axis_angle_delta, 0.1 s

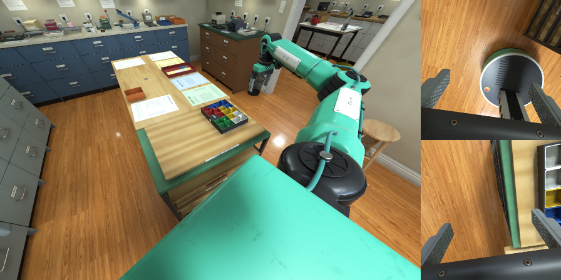R 477 -768 175, 1 1 -100, 20 98 1, 110. L 419 262 254, 0 0 -100, 0 -100 0, 110. Camera 111 -55 567, 48 -45 -75, -68 -73 0

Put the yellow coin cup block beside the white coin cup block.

right position: -0.1 -0.4 0.0; rotation: -1.00 0.02 0.03 0.4
left position: 0.0 0.0 0.0; rotation: -0.95 -0.21 -0.23 0.1
